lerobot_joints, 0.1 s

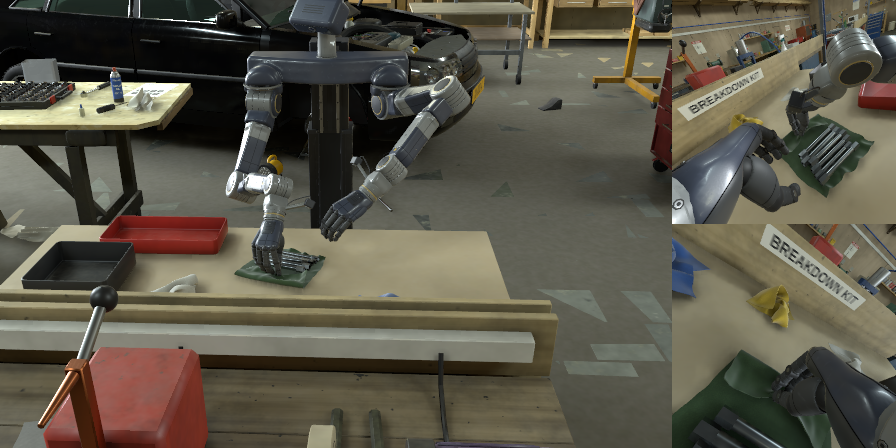R joints 13 41 -43 75 2 -73 46, 635 -111 848, 9 7 -99, 97 -24 8, 0, tips 17 40 125, 25 52 126, 4 47 125, -13 47 122, -27 49 109. L joints 32 104 -125 80 -5 22 132, 560 44 937, -12 -39 -91, -75 64 -17, 44, tips 15 -17 124, 21 -76 125, 4 -77 125, -13 -77 122, -27 -79 109. Torso joints 559. Base. Camera 2231 146 1744, -90 -5 -43, -5 100 -1
{"right_j1.pos": 12.8, "right_j2.pos": 41.3, "right_j3.pos": -42.8, "right_j4.pos": 75.4, "right_j5.pos": 2.4, "right_j6.pos": -72.8, "right_j7.pos": 46.2, "right_grip.pos": 0, "right_thumb_x.pos": 17.0, "right_thumb_y.pos": 40.4, "right_thumb_z.pos": 125.0, "right_index_x.pos": 25.4, "right_index_y.pos": 51.7, "right_index_z.pos": 126.1, "right_middle_x.pos": 4.3, "right_middle_y.pos": 47.4, "right_middle_z.pos": 124.7, "right_ring_x.pos": -12.6, "right_ring_y.pos": 47.0, "right_ring_z.pos": 121.7, "right_little_x.pos": -27.2, "right_little_y.pos": 48.6, "right_little_z.pos": 109.2, "left_j1.pos": 31.9, "left_j2.pos": 103.8, "left_j3.pos": -125.2, "left_j4.pos": 80.2, "left_j5.pos": -5.4, "left_j6.pos": 22.2, "left_j7.pos": 131.7, "left_grip.pos": 46, "left_thumb_x.pos": 15.2, "left_thumb_y.pos": -17.2, "left_thumb_z.pos": 124.2, "left_index_x.pos": 20.8, "left_index_y.pos": -75.8, "left_index_z.pos": 125.4, "left_middle_x.pos": 4.4, "left_middle_y.pos": -76.7, "left_middle_z.pos": 125.4, "left_ring_x.pos": -12.8, "left_ring_y.pos": -77.2, "left_ring_z.pos": 121.7, "left_little_x.pos": -27.4, "left_little_y.pos": -78.6, "left_little_z.pos": 109.4, "t1.pos": 559.5, "forward.pos": 0.0, "left.pos": 0.0, "turn_left.pos": 0.0}

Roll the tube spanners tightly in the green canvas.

{"right_j1.pos": 12.7, "right_j2.pos": 41.8, "right_j3.pos": -42.6, "right_j4.pos": 75.7, "right_j5.pos": 2.7, "right_j6.pos": -73.5, "right_j7.pos": 46.0, "right_grip.pos": 0, "right_thumb_x.pos": 17.3, "right_thumb_y.pos": 65.4, "right_thumb_z.pos": 114.4, "right_index_x.pos": 20.1, "right_index_y.pos": 37.4, "right_index_z.pos": 120.1, "right_middle_x.pos": 4.8, "right_middle_y.pos": 42.7, "right_middle_z.pos": 121.9, "right_ring_x.pos": -12.6, "right_ring_y.pos": 46.9, "right_ring_z.pos": 121.7, "right_little_x.pos": -27.1, "right_little_y.pos": 48.6, "right_little_z.pos": 109.2, "left_j1.pos": 31.9, "left_j2.pos": 103.8, "left_j3.pos": -125.2, "left_j4.pos": 80.2, "left_j5.pos": -5.4, "left_j6.pos": 22.2, "left_j7.pos": 131.7, "left_grip.pos": 46, "left_thumb_x.pos": 14.9, "left_thumb_y.pos": -16.5, "left_thumb_z.pos": 124.5, "left_index_x.pos": 20.8, "left_index_y.pos": -76.1, "left_index_z.pos": 125.0, "left_middle_x.pos": 4.4, "left_middle_y.pos": -76.2, "left_middle_z.pos": 124.9, "left_ring_x.pos": -12.8, "left_ring_y.pos": -77.1, "left_ring_z.pos": 121.7, "left_little_x.pos": -27.4, "left_little_y.pos": -78.6, "left_little_z.pos": 109.3, "t1.pos": 559.5, "forward.pos": 0.2, "left.pos": 0.1, "turn_left.pos": 0.0}
